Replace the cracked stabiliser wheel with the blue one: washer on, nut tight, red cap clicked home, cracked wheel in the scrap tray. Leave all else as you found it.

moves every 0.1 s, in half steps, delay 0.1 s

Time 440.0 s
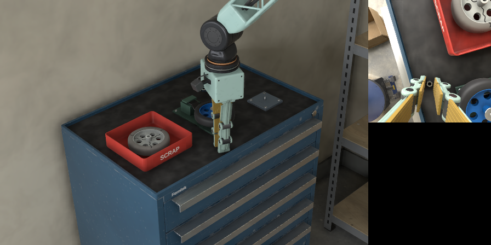C532 R517741609500600500470500595021e590578560

R500500500500500500479
hold
hold
hold
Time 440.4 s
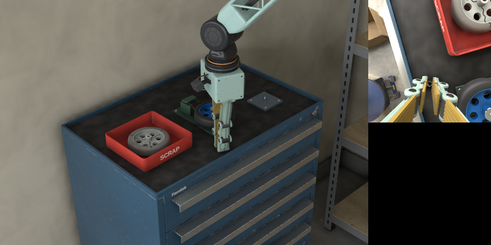C532 R517741609500600500470500595012e590578560

hold
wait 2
R500486500
R500470500
R499444503500494500500
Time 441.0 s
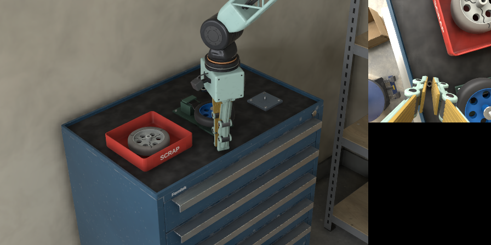C532 R517739609499600500470500595012e591577560

R499428510499488498500
R497416523499470498500
R496420537499452498500
R495442547499440498500
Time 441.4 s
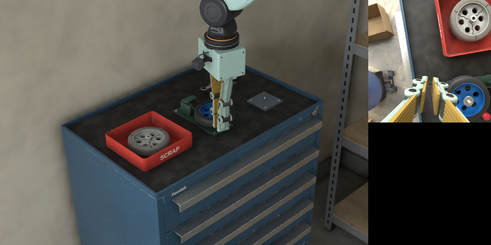C532 R517724612499600500455499589012e596571557

R493466555499432498500
R493488555502428499500
R493498555502428499500
R493504555503428501500
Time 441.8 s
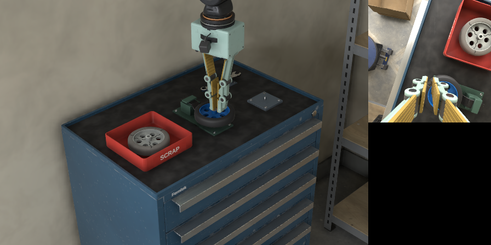C532 R516717623500600499417501556012e598573562

R491506556501428502500
R495510554501430502500
R494516550501436502500
R496522533503458501500
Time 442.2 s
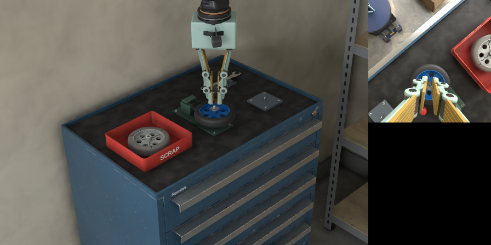C532 R514718635500600499400500506012e596579569

R497524515503482501500
R499516503
hold
hold
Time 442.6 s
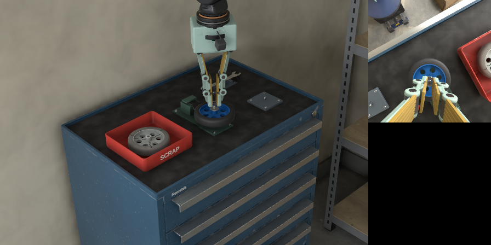C532 R514722638500600500400500492012e594582572

hold
R501504502
R501508502
R501510502
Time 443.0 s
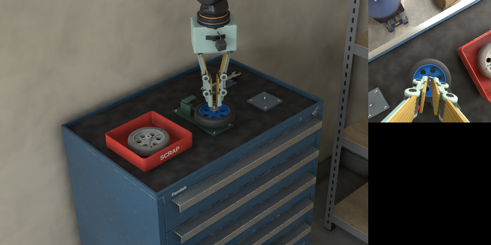C532 R514723638500600500400500493012e594582572

R500508500
R500508500
R500508500
R500506500
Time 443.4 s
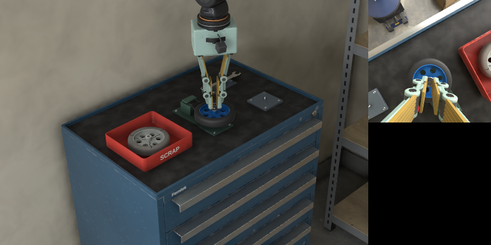C532 R514724638500600500400500493012e594583572

hold
hold
R500504500500532500500
R500504500500566500500
R500504500500580500500
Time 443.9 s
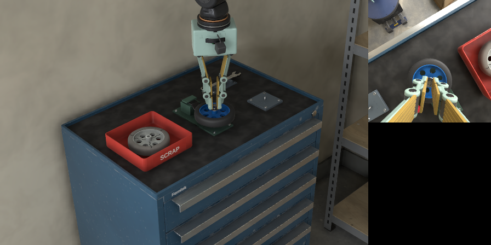C532 R514724638500600500400500501012e593583572

R500504500500582500500
R500504500500582500500
R500504500500580500500
R500504500500580500500
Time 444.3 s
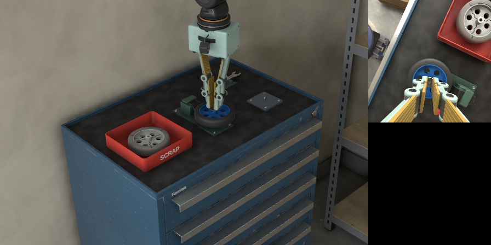C532 R514725638500600500418500558012e594583572

R500504500500582500500
R500504500500582500500
R500504500500582500500
R500504500500582500500
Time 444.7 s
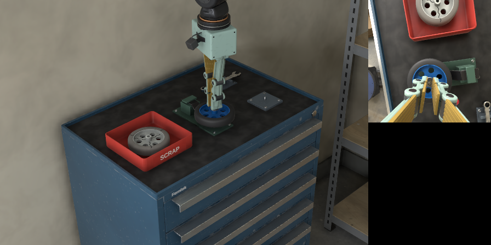C532 R514725638500600500465500594012e594583572

R500504500500580500500
R500504500500580500500
R500504500500582500500
R500504500500582500500
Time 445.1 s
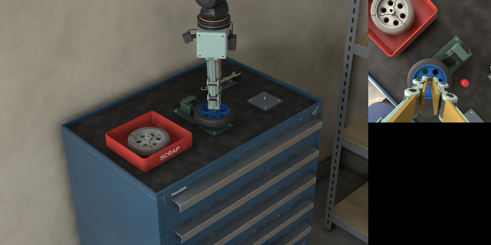C532 R514725638500600500524500597012e593583572

R500504500500582500500
R500504500500582500500
R500504500500582500500
R500504500500580500500
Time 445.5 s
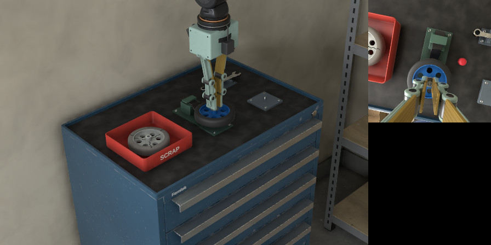C532 R514725638500600500576500565012e593583572

R500504500500580500500
R500504500500582500500
R500504500500582500500
R500504500500582500500
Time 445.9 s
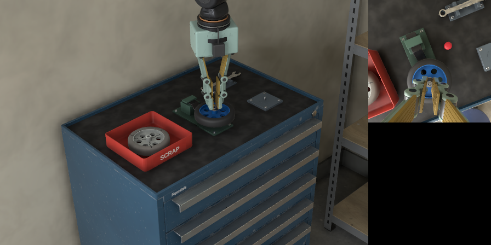C532 R514725638500600500599500511012e593583572

R500504500500580500500
R500504500500580500500
R500504500500582500500
R500504500501582502500
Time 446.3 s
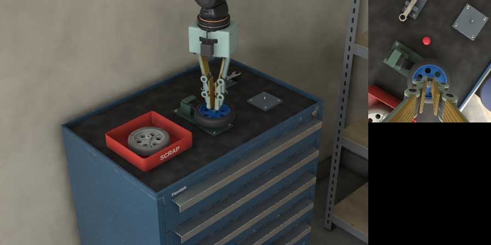C532 R514725638500600500588500453012e593583573

R500504500501582502500
R500504500500580500500
R500504500500580500500
R500504500500582500500
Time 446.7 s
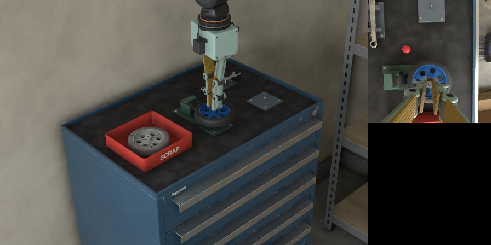C532 R514725638500600500546500411012e594583572

R500504500500580500500
R500504500498580501500
R500504500500574500500
R500504500500558500500
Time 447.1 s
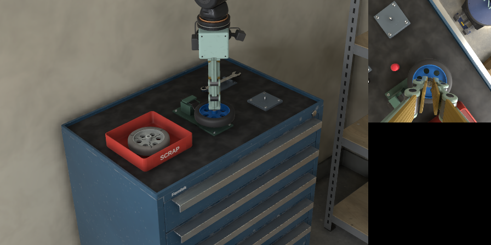C532 R514725638500600500487500401012e593583572

R500504500500536500510
R500504500500518500509
hold
hold
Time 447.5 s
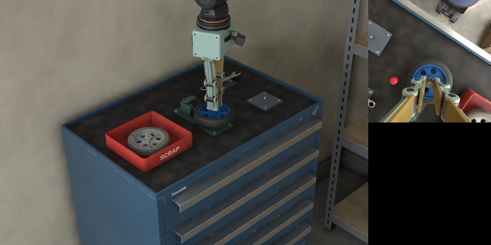C532 R514725638500600500458500409022e593583572

R500498500500488500500
R500500500500458500500
R500500500500430500500
R500500500500420500500
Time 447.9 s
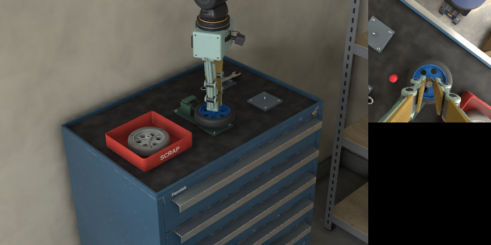C532 R514725638500600500470500405021e593583572

R500500500500418500500
R500500500500416500500
R500500500500418500500
R500500500500418500500
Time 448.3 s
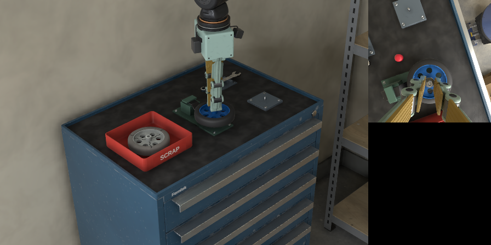C532 R514725638500600501531500405021e593583572

R500500500500418500500
R500500500500418500500
R500500500500418500500
R500500500500418500500
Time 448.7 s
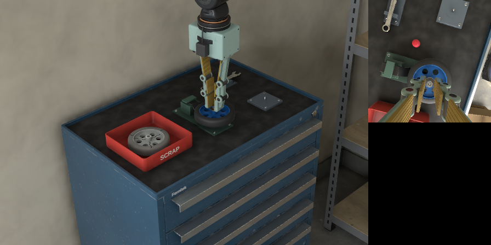C532 R514725638500600501580501441021e594583572

R500500500499418498500
R500500500499418498500
R500502500500418500500
R500500500500418500500
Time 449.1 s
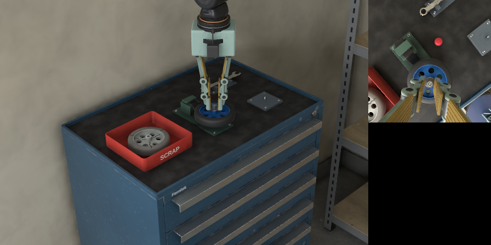C532 R514725638500600500600500498021e593583573

R500500500500418500500
R500502500500418500500
R501500502500418500500
R500500500500418500500
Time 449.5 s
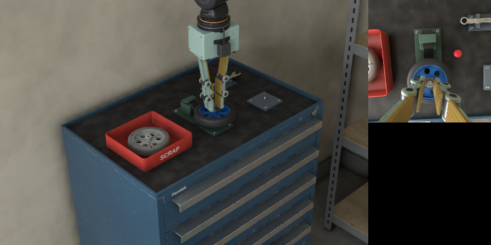C532 R514725638500600500583500556021e593583573

R500500500500418500500
R500500500500418500500
R500500500500418500500
R500500500500418500500
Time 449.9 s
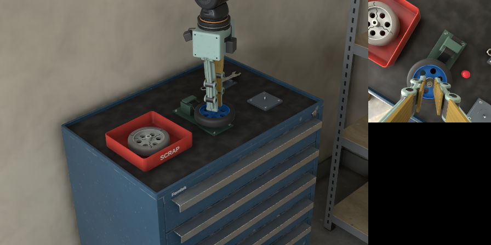C532 R514725638500600500534500594021e593583573

R500500500500418500500
R500500500500418500500
R500502500500418500500
R500502500500418500500
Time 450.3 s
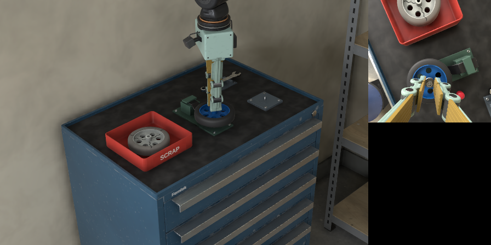C532 R514725638500600500473500596021e593583573

R500500500500418500500
R500500500500418500500
R500500500500418500500
R500500500501418502500
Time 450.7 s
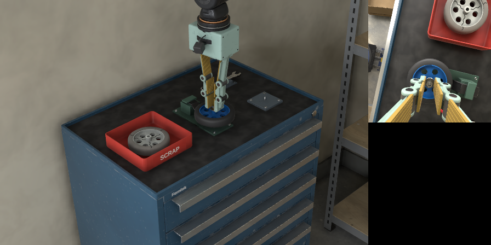C532 R514725638500600500422500563021e593583573

R500500500501418502500
R500500500500418500500
R500500500500434500500
R500500500500466500500
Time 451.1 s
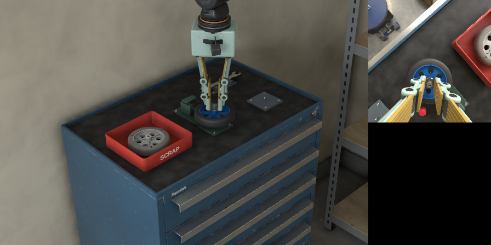C532 R514726638500600500400500506021e593583573

hold
hold
hold
R500500500500500500479
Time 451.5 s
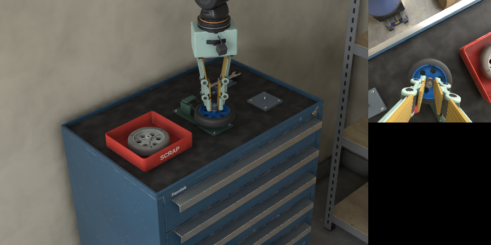C532 R514726638500600500400500491021e593583573

R500500500
hold
hold
hold
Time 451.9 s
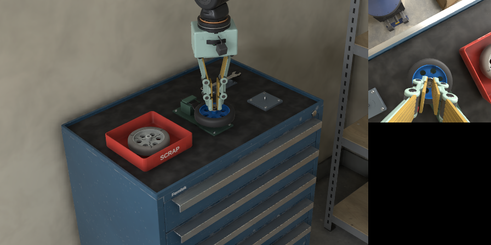C532 R514726638500600500400500491012e593583573

hold
R500500500500516500500
R500500500500548500500
R500500500500572500500
R500500500500580500500
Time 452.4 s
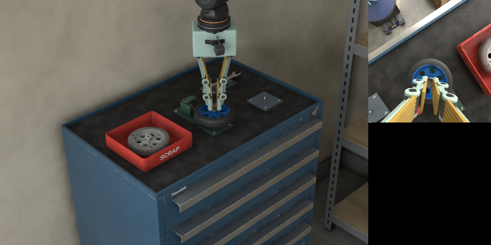C532 R514726638500600500400500507012e593583573

R500500500500580500500
R500500500500580500500
R500500500500580500500
R500500500500580500500
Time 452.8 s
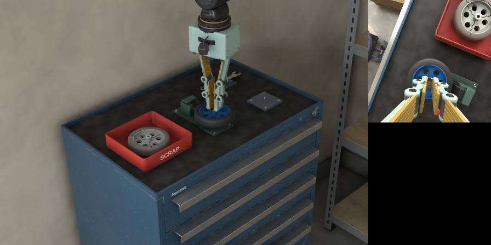C532 R514726638500600500422500562012e593583573

R500500500500580500500
R500500500500580500500
R500500500500580500500
R500500500500580500500
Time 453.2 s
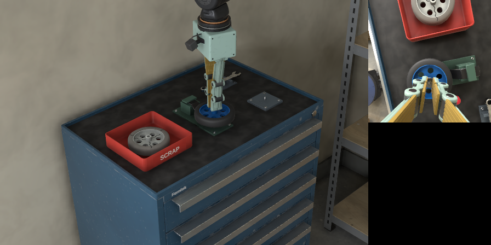C532 R514726638500600500471500596012e593583573

R500500500500580500500
R500500500500580500500
R500500500500580500500
R500500500500580500500
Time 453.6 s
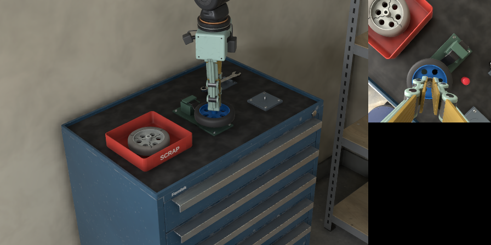C532 R514726638500600501531499595012e593583572

R500500500500580500500
R500500500498580501500
R500500500498580501500
R500500500500580500500
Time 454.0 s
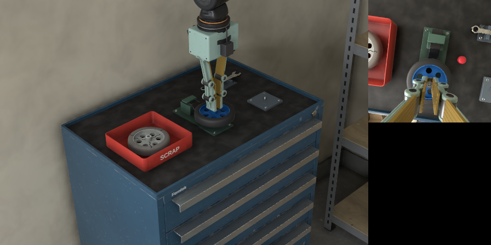C532 R514726638500600500579500561012e593583573

R500500500500580500500
R500500500500582500500
R500500500500580500500
R500500500501580502500
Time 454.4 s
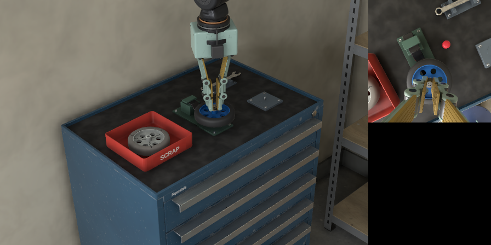C532 R514726638500600500600500505012e593583573

R500500500501580502500
R500500500500580500500
R500500500500580500500
R500500500500580500500
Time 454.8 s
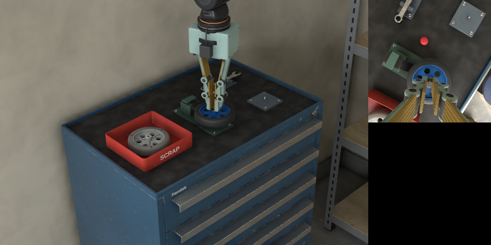C532 R514726638500600500585500447012e593583573

R500500500500580500500
R500500500500580500500
R500500500501580502500
R500500500500580500500
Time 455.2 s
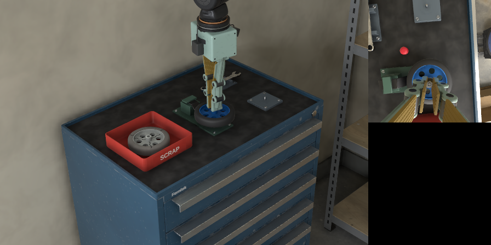C532 R514726638500600500540500408012e593583573

R500500500500580500500
R500500500500580500500
R500500500501568502500
R500500500500548500510
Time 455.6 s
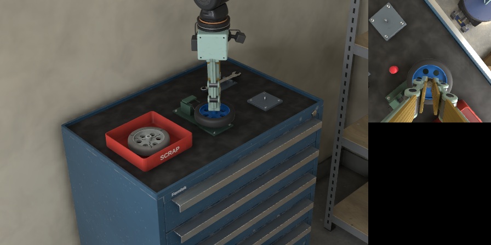C532 R514726638500600500481500402012e593583573

R500500500500528500509
hold
hold
hold
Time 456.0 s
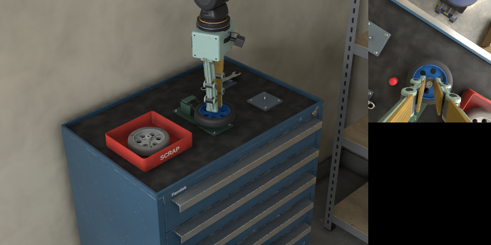C532 R514726638500600500457500410021e593583573

R500500500500478500500
R500500500500444500500
R500500500500424500500
R500500500500418500500
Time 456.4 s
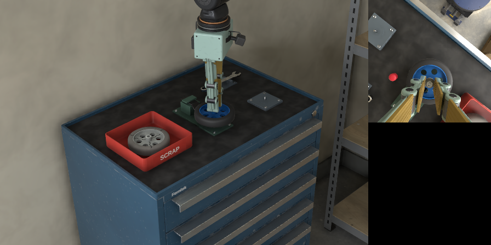C532 R514726638500600500475500403021e593583573

R500500500500418500500
R500500500500416500500
R500500500500416500500
R500500500500418500500
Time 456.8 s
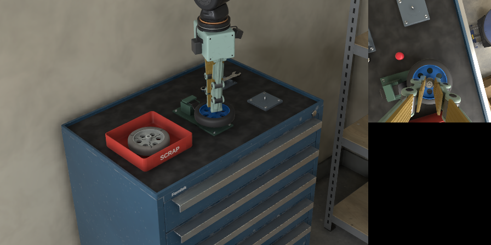C532 R514726638500600500536500407021e593583573

R500500500500418500500
R500500500500418500500
R500500500500418500500
R500500500500418500500
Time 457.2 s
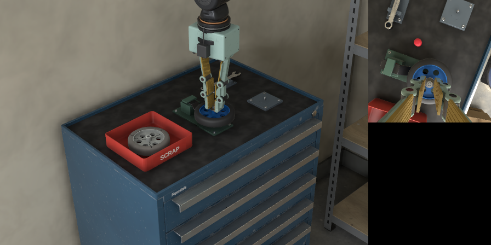C532 R514726638500600500584500445021e593583573

R500500500500418500500
R500500500500418500500
R500500500500418500500
R500500500500418500500
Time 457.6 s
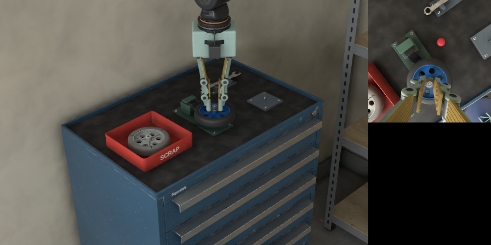C532 R514726638500600500600500504021e593583573

R500500500502418499500
R500500500502418499500
R500500500500418500500
R501500502500418500500
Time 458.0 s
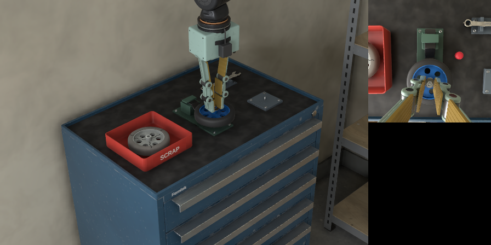C532 R514726638500600500579500562021e593583572

R500500500500418500500
R499500498500418500500
R500500500500418500500
R500500500500418500500
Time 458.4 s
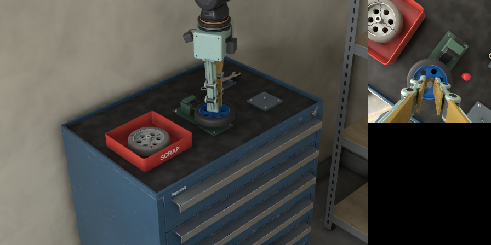C532 R514726638500600500528500596021e593583573

R500500500500418500500
R500500500502418499500
R500500500502418499500
R500500500500418500500
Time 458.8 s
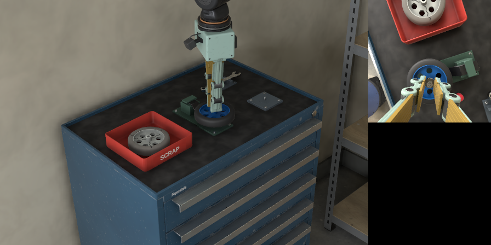C532 R514726638500600500467500595021e593583573

R501500502499418498500
R500500500500418500500
R499500498500418500500
R500500500500418500500
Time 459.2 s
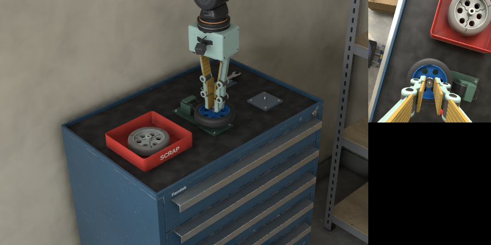C532 R514726638500600500419500558021e593583573

R500500500500418500500
R500500500500420500500
R500500500500446500500
R500502500500478500500
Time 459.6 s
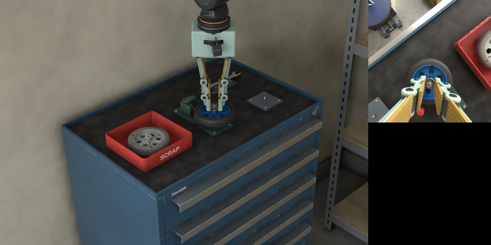C532 R514726638500600500400500501021e593583573

hold
hold
R498500501500502500490
R500500500500502500479
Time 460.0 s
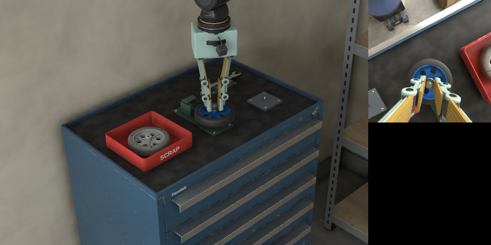C532 R514726638500600500400500491021e593583573

R500500500
hold
R500500500500502500500
R500500500500526500500
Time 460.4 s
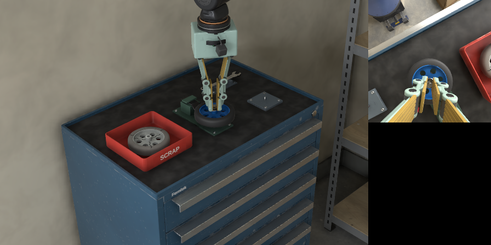C532 R514726638500600500400500491012e593583573

R500500500500558500500
R500500500500578500500
R500500500500582500500
R500500500500580500500
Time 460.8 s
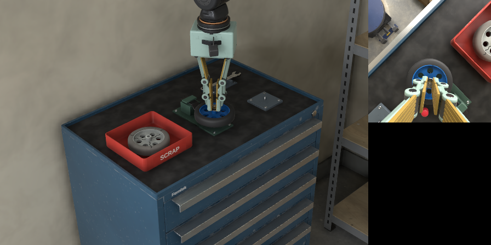C532 R514726638500600500404500528012e593583573

R500500500500578500500
R500500500500580500500
R500500500500582500500
R500500500500580500500
